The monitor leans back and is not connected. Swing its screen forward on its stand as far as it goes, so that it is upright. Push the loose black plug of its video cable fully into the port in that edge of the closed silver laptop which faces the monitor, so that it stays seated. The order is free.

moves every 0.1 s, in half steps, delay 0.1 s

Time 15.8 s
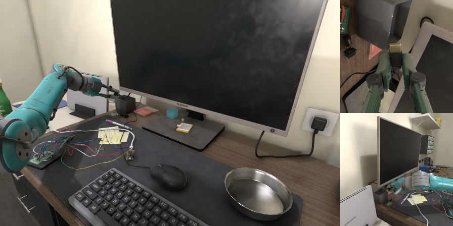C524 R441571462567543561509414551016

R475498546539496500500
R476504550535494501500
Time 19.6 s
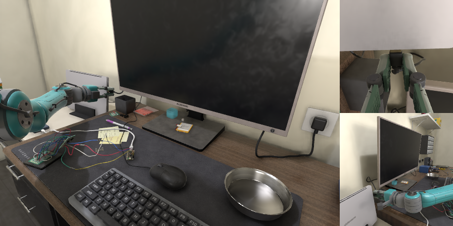C524 R430575482559514580507401513016

R493510498513504517500
R491510498502500501500
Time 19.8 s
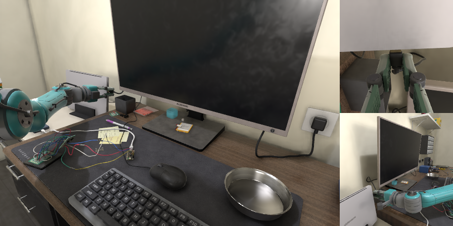C524 R430575482559514579512401509016

R491506498488494478500
R491502498481492468500
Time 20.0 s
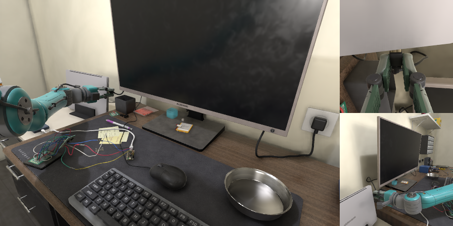C524 R430575482560513579512401507016

R491500498481494470500
R493500498492498492500
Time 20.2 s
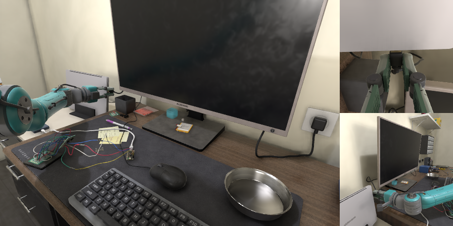C524 R430575483560511580501401513016

R495504497507500519500
R495508495515502531500
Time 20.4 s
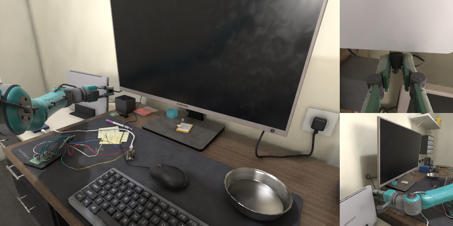C524 R430574483560511579497401516016

R493512496514504529500
R491510498502500506500
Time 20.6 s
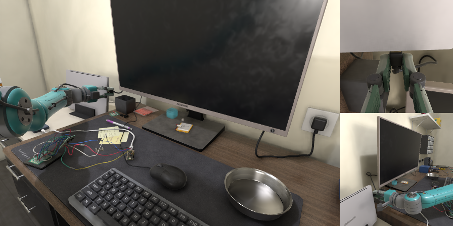C524 R430575483559513580508401510016

R491506498488496480500
R491502498481494468500
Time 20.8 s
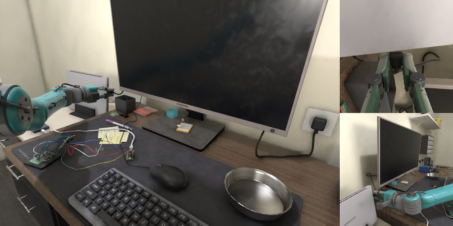C524 R430575483560513579513401507016

R491500498481494470500
R493500498494496491500
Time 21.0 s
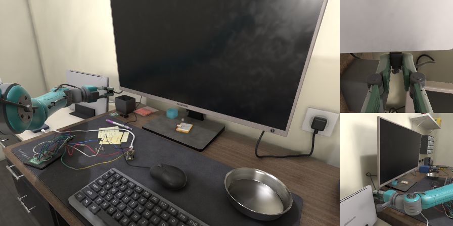C524 R430574483560511579499401515016

R495504497507500517500
R495508495515502531500
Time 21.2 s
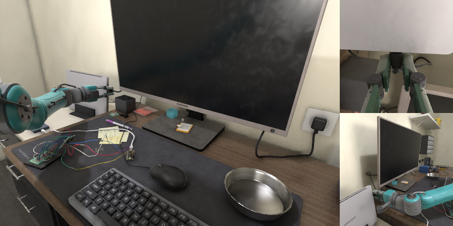C524 R430574483560511580497401516016

R493512496514502529500
R493510498502500506500
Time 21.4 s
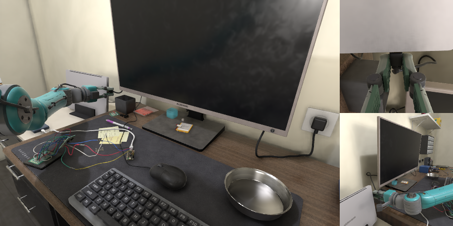C524 R430575483559513579508401510016

R491506498488496480500
R491502498481494468500
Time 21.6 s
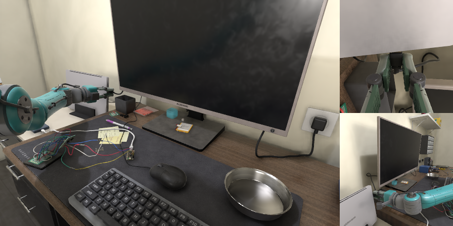C524 R430575483559513579512401507016

R491500498481494470500
R493500498492496494500
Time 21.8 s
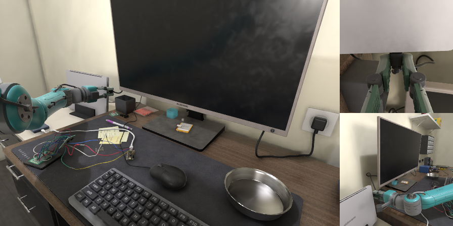C524 R430575483560511579501401513016

R495504495507500519500
R495508495514504529500
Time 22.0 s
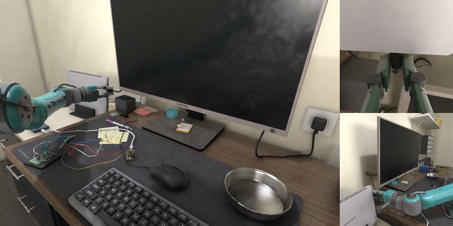C524 R429574483559512580499401515016

R493510496514504527500
R493510498502500506500
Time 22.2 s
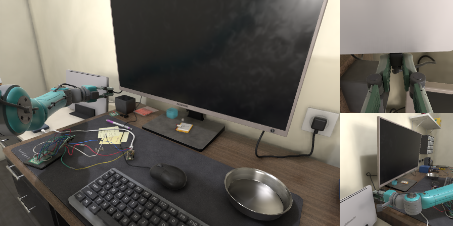C524 R429575483559513579508401510016

R491506498489496482500
R491502498481494468500
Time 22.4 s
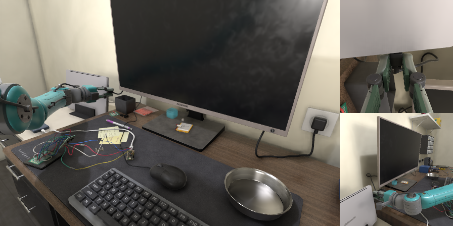C524 R429575483560513579512401507016

R491500498481492470500
R495500497494496493500
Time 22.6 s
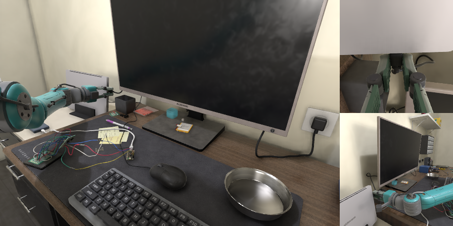C524 R429575483560511579501401513016

R496502495507500519500
R495508495515504531500
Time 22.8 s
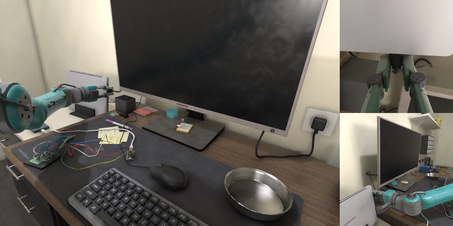C524 R429575483559511580499401515016

R495510495514504529500
R493508498502500506500
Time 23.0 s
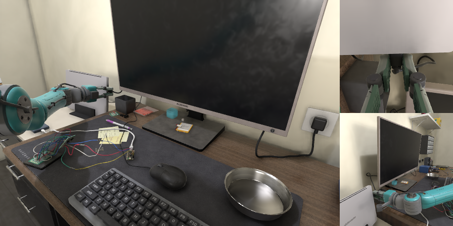C524 R429575483559513579511401508016

R493506498488496480500
R491502498481494468500
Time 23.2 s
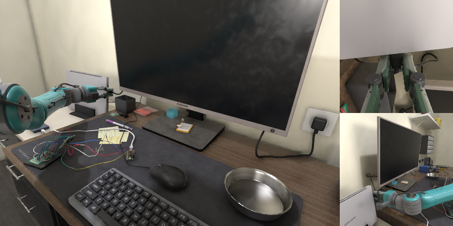C524 R429576483559514579513401508016

R491498498481494470500
R495500495494496491500
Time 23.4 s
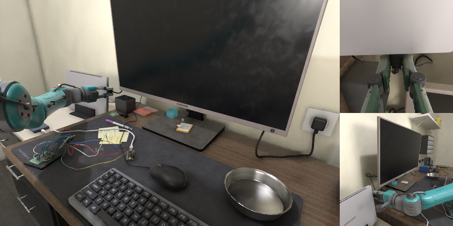C524 R429575483560511579501401513016

R496500495506500515500
R497500497507502517500
